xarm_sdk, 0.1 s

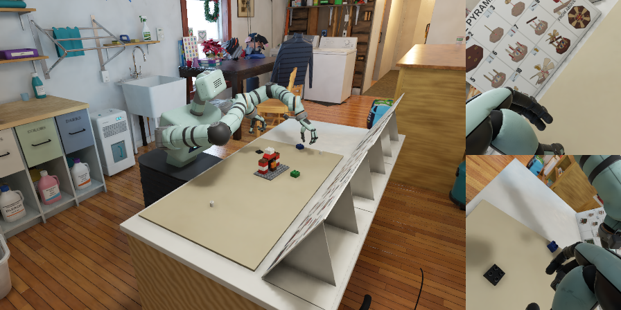R 408 136 940, -1 -1 -100, 41 91 -2, 28, tips 13 12 91, 13 67 91, 5 37 63. L 618 276 893, 0 -1 -100, -99 14 0, 27, tips 13 -20 104, 20 -59 105, 5 -60 105. Base. Camera 1092 -1085 1459, -52 75 -41, 83 56 -2
right.set_servo_cartesian([407.8, 136.1, 940.5, -179.1, 0.0, 155.7])
right.set_gripper_position(291)
right.move_thumb(13.0, 11.8, 90.6)
right.move_index(13.1, 67.2, 91.5)
right.move_middle(5.2, 36.6, 62.8)
left.set_servo_cartesian([618.1, 275.5, 892.8, 179.8, -0.6, -98.0])
left.set_gripper_position(283)
left.move_thumb(12.9, -20.4, 104.0)
left.move_index(19.8, -59.5, 105.3)
left.move_middle(5.4, -60.2, 105.2)
base.move(0.0, 0.0, 0.0)

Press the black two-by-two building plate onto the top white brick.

right.set_servo_cartesian([395.1, 160.0, 904.5, -180.0, -0.2, 158.0])
right.set_gripper_position(290)
right.move_thumb(12.9, 11.5, 90.7)
right.move_index(13.0, 67.4, 91.7)
right.move_middle(5.2, 36.6, 62.9)
left.set_servo_cartesian([635.6, 322.4, 881.4, 180.0, -0.3, -97.8])
left.set_gripper_position(322)
left.move_thumb(13.1, -17.7, 104.6)
left.move_index(19.8, -60.6, 105.4)
left.move_middle(5.4, -60.8, 105.8)
base.move(0.1, -0.2, 0.0)
